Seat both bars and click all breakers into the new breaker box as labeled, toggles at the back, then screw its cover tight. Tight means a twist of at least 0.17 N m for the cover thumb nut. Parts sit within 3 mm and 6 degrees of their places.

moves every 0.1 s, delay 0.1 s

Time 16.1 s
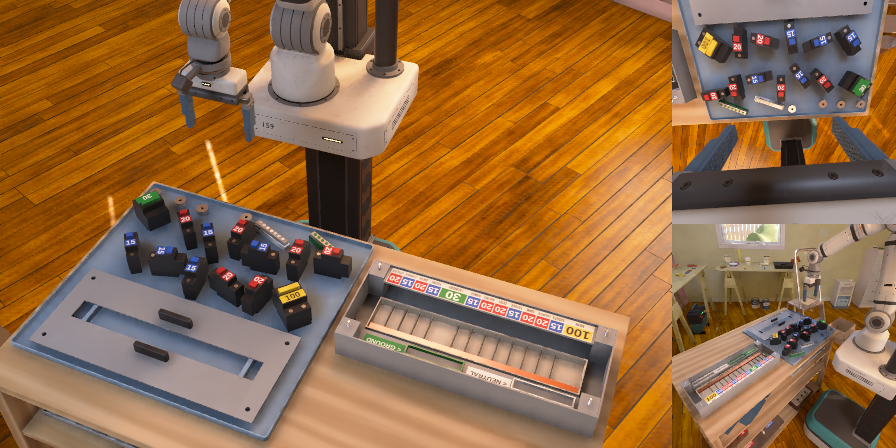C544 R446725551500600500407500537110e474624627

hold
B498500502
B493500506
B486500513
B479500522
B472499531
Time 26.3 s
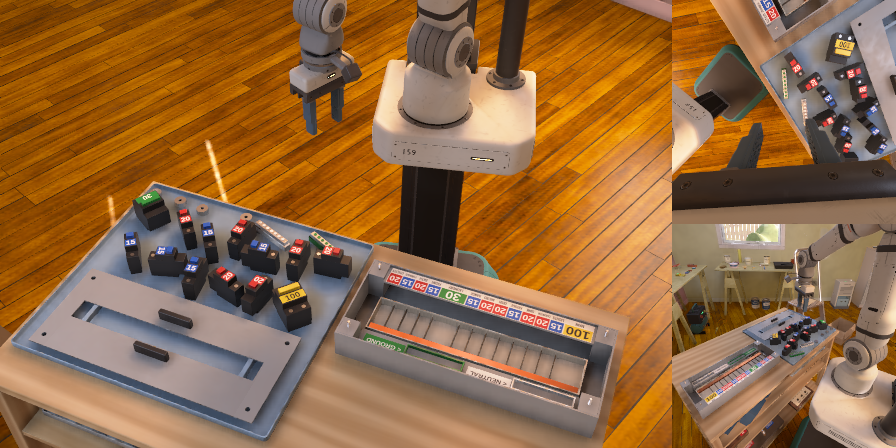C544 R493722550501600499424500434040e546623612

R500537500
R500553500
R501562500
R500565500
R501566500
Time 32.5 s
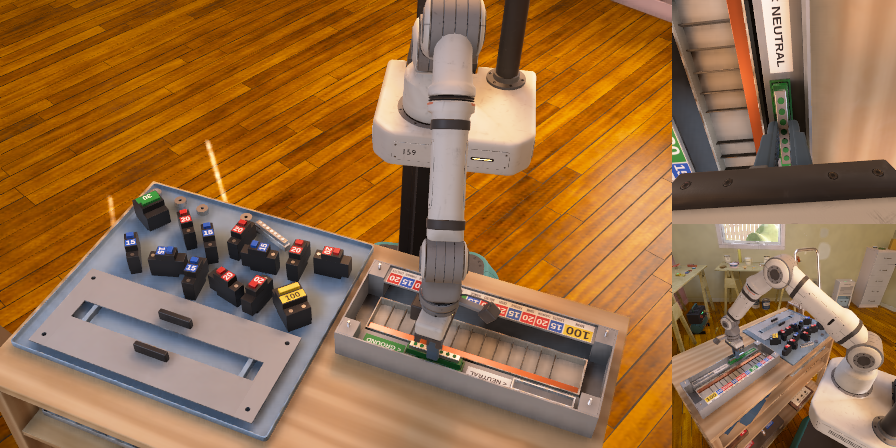C544 R541790472500600500460500408011e546667537

R500516501
R500519501
R500522501
R500523501
hold
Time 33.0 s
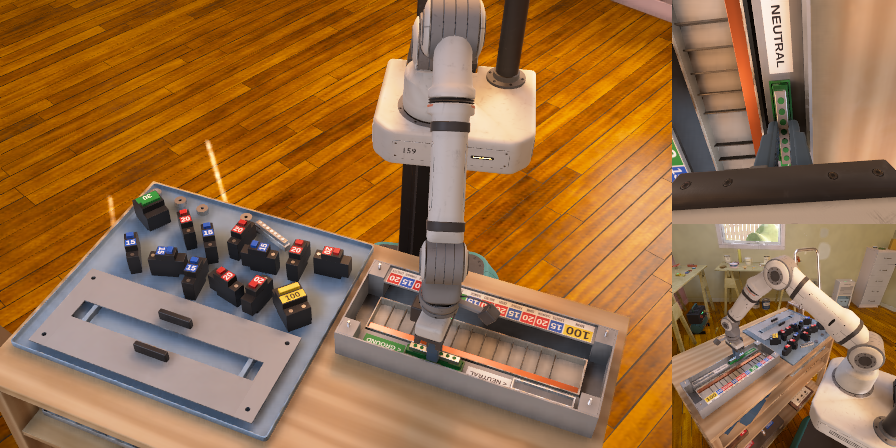C544 R541791472500600500460500408011e546668536

hold
R500512501
R500502501501499500510
R500500501
hold
hold
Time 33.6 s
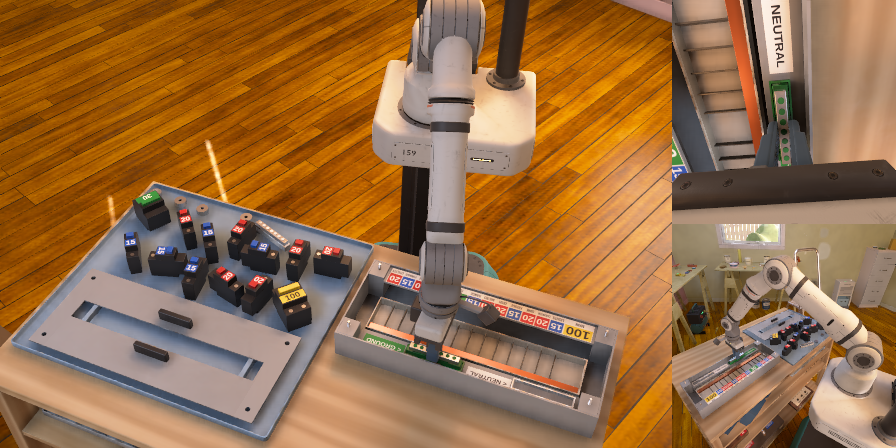C544 R541791472501600500460500408020e546667537

R499498500
R498492501
R495486505
R486482517500502500500
R475482529500503500503
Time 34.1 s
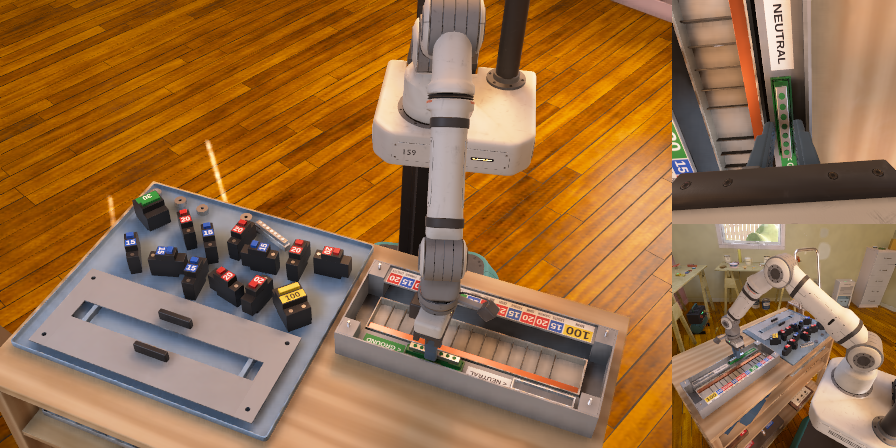C544 R539787474500600500461500408021e545663540

R466486539500505500500
R462492544500506500500
R460496546500507500500
R460496546500507500500
R459497547500507501500
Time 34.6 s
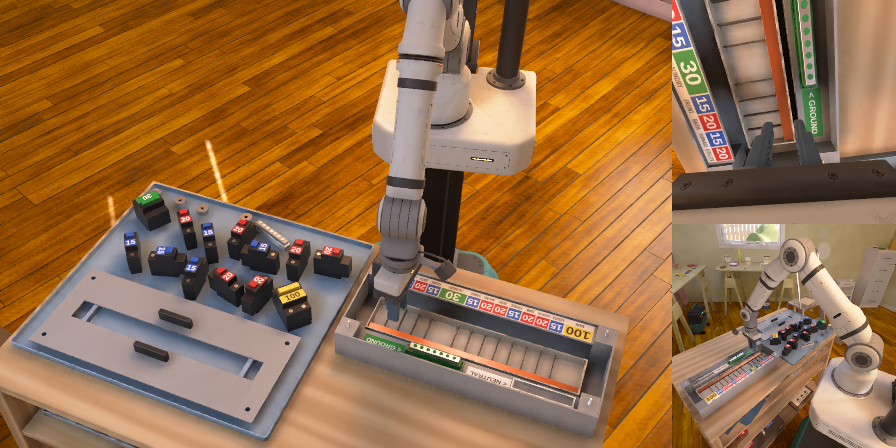C544 R523783492501600500452500412024e536653550

R459497547501507501500
R459497547501507500500
R460497546500507500500
R460497547500507500500
R460497547501507500500
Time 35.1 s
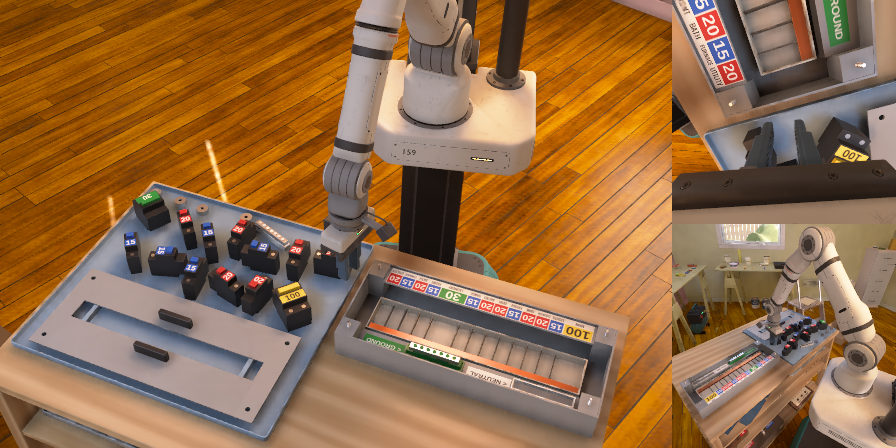C544 R501781516501600499442500419024e524646562

R459497546501507500500
R459498546500507501500
R459499546500506501500
R460501547501506501500
R461506545501505500500
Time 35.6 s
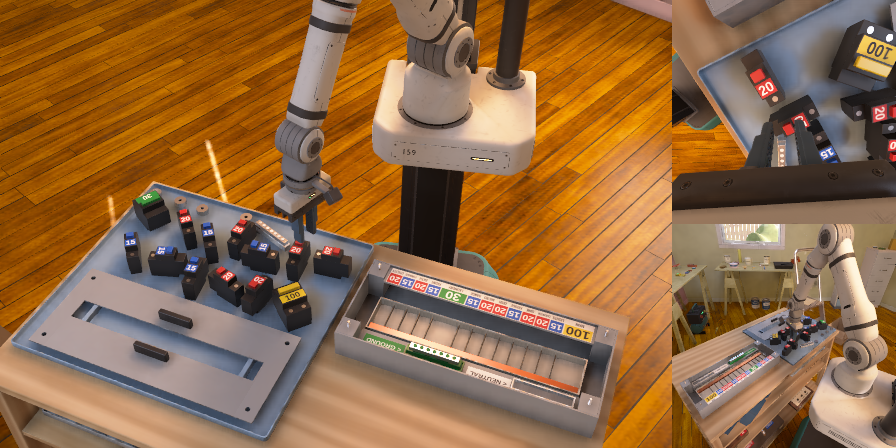C544 R480780540500600499432500426024e512642576

R464512541501504500500
R472519531
R481523521
R490521510
R496515504
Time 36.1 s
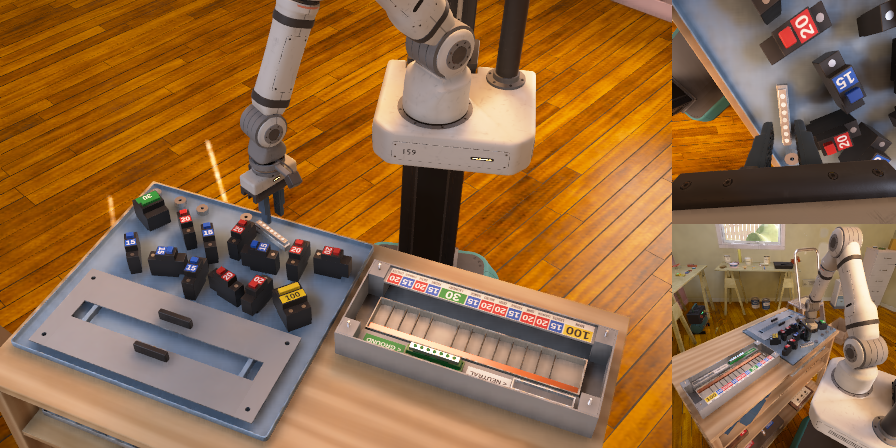C544 R464788559501600500428500431024e497648582

R499507501
hold
R500500500
hold
R500501499
R501507499
